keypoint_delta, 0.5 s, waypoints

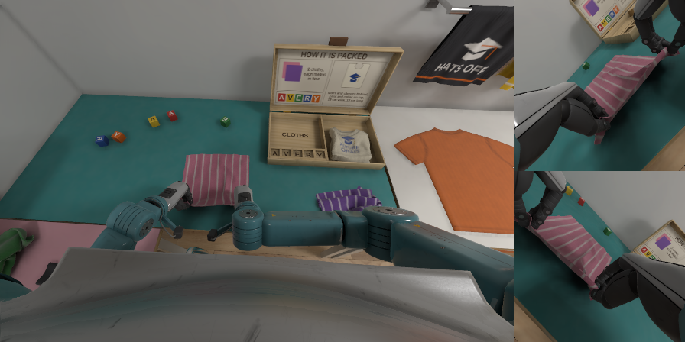R -45 597 216, -1 100 8, -9 -8 99, 0, tips 15 43 122, 20 55 124, 4 54 123. L -227 597 227, 2 100 7, -19 7 -98, 0, tips 16 -38 125, 23 -50 126, 3 -47 125. Base. Head 3 60. Camera 1418, 0 87 50, 100 0 0

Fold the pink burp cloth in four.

R500469513501500502501499501t501508497i500493497m500501500 L500469511500500504500500504t502481492i497513494m501504498 B500500500
